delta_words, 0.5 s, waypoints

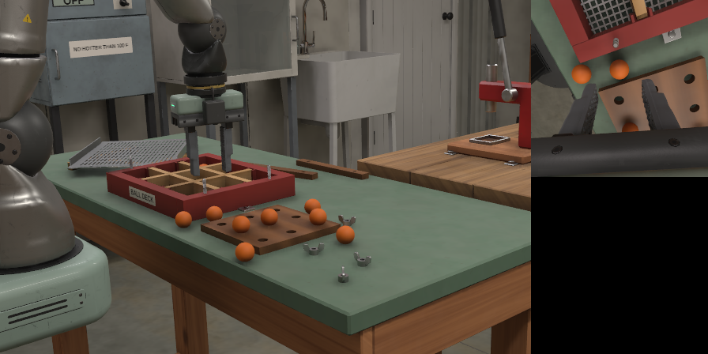R -103 272 1200, 0 100 1, 92 0 38, 44. Base. Camera 369, -1 24 97, 100 5 0

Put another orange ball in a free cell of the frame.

R down 79 near 4 ccw 1
